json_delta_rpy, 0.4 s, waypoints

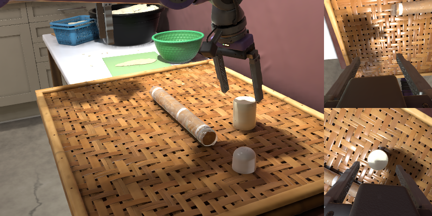R 732 -204 123, 27 11 -96, 39 -92 0, 80. L 517 137 210, 0 0 -100, 0 -100 0, 80. Camera 279 -922 434, 32 87 -38, 93 -36 -5

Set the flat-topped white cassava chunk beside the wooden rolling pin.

{"right": {"position": {"x": 16.2, "y": 7.4, "z": -50.1}, "rotation": {"roll": 0.0, "pitch": 0.0, "yaw": -0.5}, "grip": 0.85}, "left": {"position": {"x": 0.4, "y": -0.1, "z": -0.3}}}
